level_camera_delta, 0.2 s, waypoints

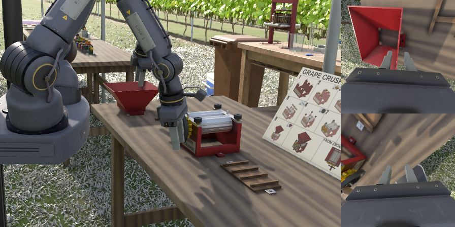R 37 419 1184, 17 98 9, -29 13 -95, 36. L -116 364 1772, -14 94 31, 37 34 -86, 32. Base. Camera 519, 1 27 96, 100 -4 0

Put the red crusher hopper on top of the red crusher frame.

R496485462494513515500 L500500500 B500500500
